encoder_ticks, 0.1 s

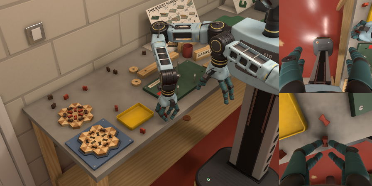R joints 79 67 -93 121 -101 80 74, 399 -250 29, 0 0 -100, -94 33 0, 15, tips 19 -16 131, 19 16 131, -19 15 131, -19 -15 130. L joints 105 9 -80 100 -73 99 4, 345 -51 245, 0 0 -100, 0 -100 0, 112, tips 19 66 131, 19 -66 131, -19 -66 131, -19 66 131. Torso joints 685. Base. Camera 1219 448 1001, -54 -58 -61, -72 70 -3
2942,2810,989,3422,898,2963,2892,15,19,-16,131,19,16,131,-19,15,131,-19,-15,130,3243,2147,1139,3183,1216,3178,2091,112,19,66,131,19,-66,131,-19,-66,131,-19,66,131,685,0,0,2048

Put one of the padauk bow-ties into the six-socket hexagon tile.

2939,2811,987,3422,894,2958,2893,16,19,-16,131,19,16,131,-19,15,131,-19,-16,130,3243,2147,1139,3183,1216,3178,2091,112,19,66,131,19,-66,131,-19,-66,131,-19,66,131,685,0,0,2048
